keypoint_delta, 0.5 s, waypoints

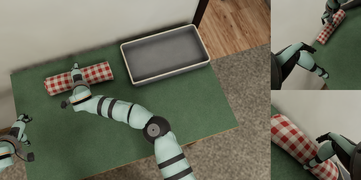R -248 971 400, -9 94 33, -26 -34 91, 81, tips 13 -11 103, 18 89 104, 3 89 105. L -399 908 162, 0 100 9, 7 9 -99, 81, tips 13 8 104, 18 -85 106, 3 -87 105. Camera 1041, -1 94 33, 100 1 0

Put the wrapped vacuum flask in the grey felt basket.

R497537513499501501496499500t501500500i500500500m500500500 L500500502499499496498502496t500500500i500498500m500499500
